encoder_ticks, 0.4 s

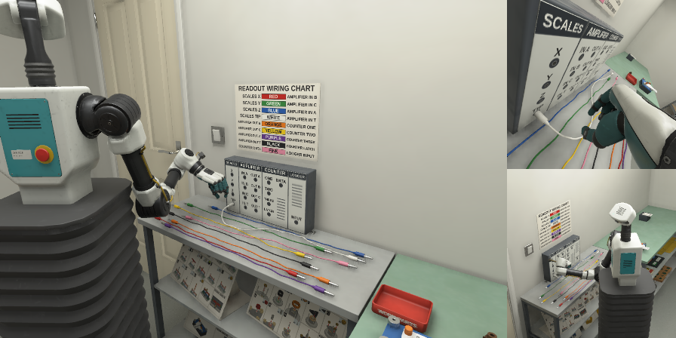R joints 16 4 87 -47 -106 96, 415 -397 123, 5 -24 -97, -31 -93 21, 11, tips 15 28 124, 15 66 125, 6 43 73, -10 40 66, -21 39 60. Torso joints 421. Base. Camera -823 -589 595, 96 4 -28, 4 -100 -2
2232,2095,3037,1508,839,3145,11,15,28,124,15,66,125,6,43,73,-10,40,66,-21,39,60,421,0,0,2048

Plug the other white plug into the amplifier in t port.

2209,2105,3077,1485,859,2825,11,15,28,124,15,66,125,6,43,74,-10,40,65,-21,39,59,421,0,0,2048
